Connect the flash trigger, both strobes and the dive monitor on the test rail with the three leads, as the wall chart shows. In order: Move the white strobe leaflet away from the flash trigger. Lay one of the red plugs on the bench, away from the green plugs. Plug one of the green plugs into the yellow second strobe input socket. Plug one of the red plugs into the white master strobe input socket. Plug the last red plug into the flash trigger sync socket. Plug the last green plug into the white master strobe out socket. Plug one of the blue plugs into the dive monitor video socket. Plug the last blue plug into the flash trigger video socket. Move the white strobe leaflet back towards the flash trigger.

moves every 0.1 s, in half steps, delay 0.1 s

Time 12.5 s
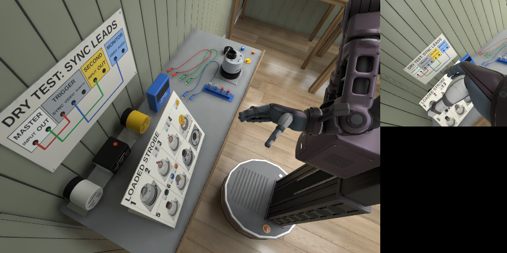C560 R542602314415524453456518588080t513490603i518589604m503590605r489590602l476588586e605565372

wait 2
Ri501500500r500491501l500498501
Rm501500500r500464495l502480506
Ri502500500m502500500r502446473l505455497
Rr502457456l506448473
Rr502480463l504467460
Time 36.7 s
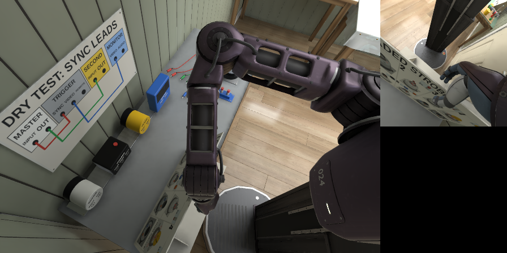C560 R510644285455587522578550462040t512513604i520565605m505565605r492533556l482533550e516569341

R519458490
R514466492
R508476493
R507486495
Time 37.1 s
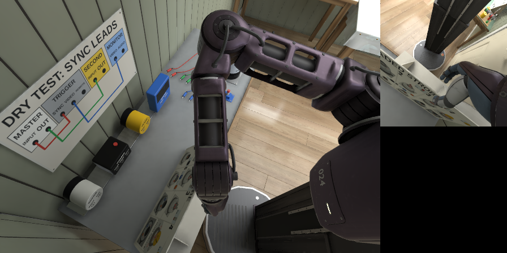C560 R513636283455587522578550462040t512513604i520565605m505565605r492533556l482533550e517563341

R505494496
hold
hold
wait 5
B499498501
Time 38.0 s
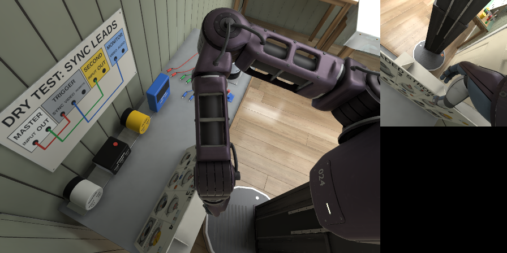C560 R514634283456587522578550462040t512513604i520565605m505565605r492533556l482533550e517562341

B496494505
R503500499 B492487511
B488480517
B484474522
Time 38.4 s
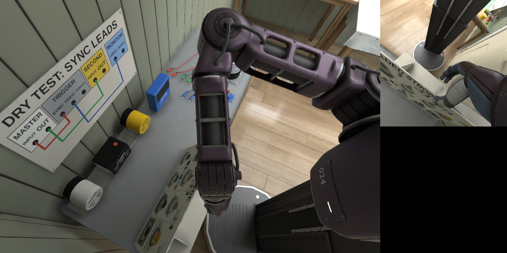C560 R515635283455587521579550463040t512513604i520565605m505565605r492533556l482533550e518562342

B481468527
B477462532
B475457536
B472452540
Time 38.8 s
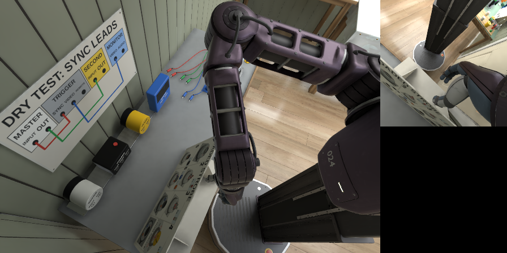C560 R525635289454587518581550470040t512513604i520565605m505565605r492533556l482533550e522562348

B470448544
B468445546
B467442548
B466440550
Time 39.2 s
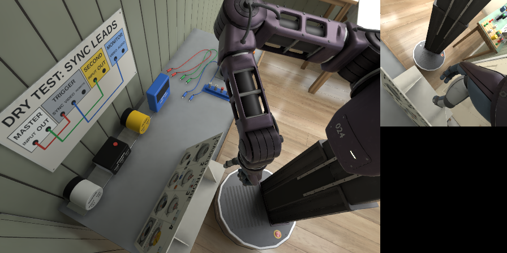C560 R538635301452587511585550481040t512513604i520565605m505565605r492533556l482533550e528562358

B466440550
B465438551
B466439551
B467441549
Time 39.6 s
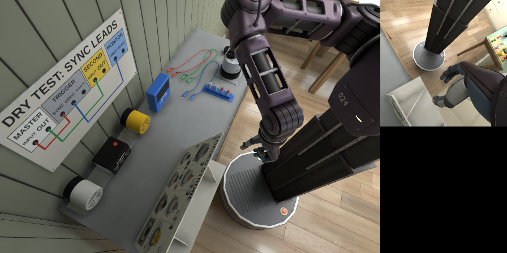C560 R551635316450587504587550494040t512513604i520565605m505565605r492533556l482533550e532562372

B467443548
B468446545
B471450543
B474455538
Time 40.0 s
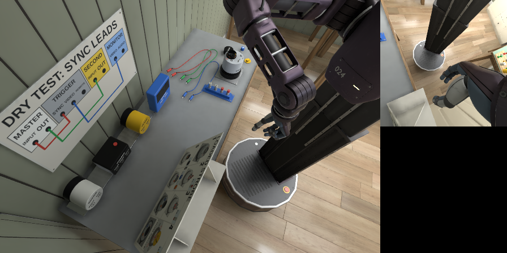C560 R562635333451587496587550507040t512513604i520565605m505565605r492533556l482533550e535562385

B476459534
B479465530
B482470525
B486477519
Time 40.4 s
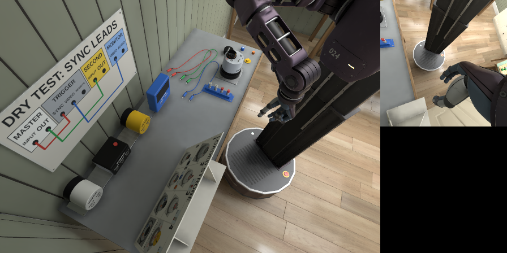C560 R568634346451587491585550516040t512513604i520565605m505565605r492533556l482533550e535562394

B490483514
B494490509
hold
hold
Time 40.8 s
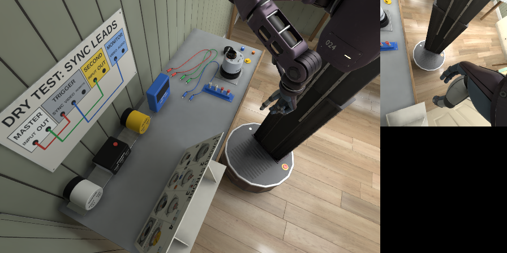C560 R570634352452587488584550520040t512513604i520565605m505565605r492533556l482533550e535562398

hold
hold
hold
hold
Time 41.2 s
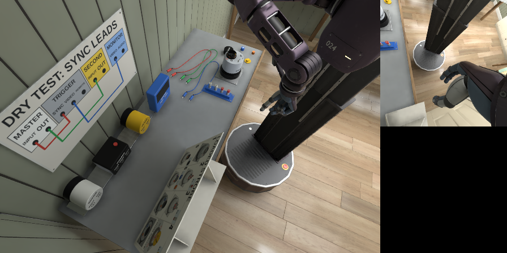C560 R570635351452587489584550520040t512513604i520565605m505565605r492533556l482533550e535562398

hold
hold
R492506514503492499500t500505500i500495500m500496500
R481514535505482498500
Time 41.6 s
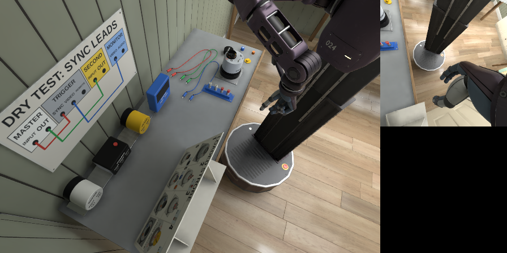C560 R570635351452587489584550520040t512513604i520565605m505565605r492533556l482533550e535562398

R468522553508474498500m500496500
R459528566510466499500t500503500i500496500m500496500e483510555
R456532572510464499500t500503500m500496500e490492552
R457530570511464497500e493490551
